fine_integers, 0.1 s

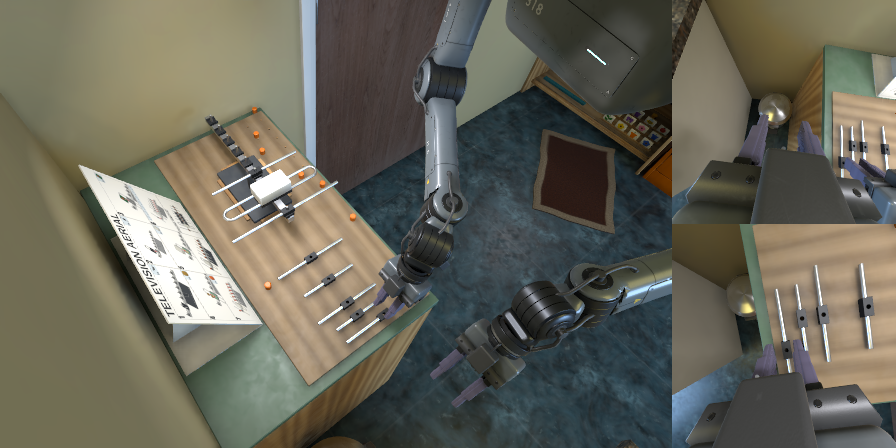R 363 108 76, 36 8 -93, 22 -98 0, 27. L 371 317 207, 63 11 -77, 17 -99 0, 44. Base. Camera 642 371 967, -25 -48 -84, -91 42 4
36303,10808,7628,-30262,-3370,-5837,2687,37106,31709,20671,-28886,-2463,-10495,4355,0,0,0

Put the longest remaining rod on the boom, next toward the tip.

36302,10807,6678,-30268,-3380,-5817,2687,37097,31701,20667,-28886,-2463,-10494,4355,4,-13,0
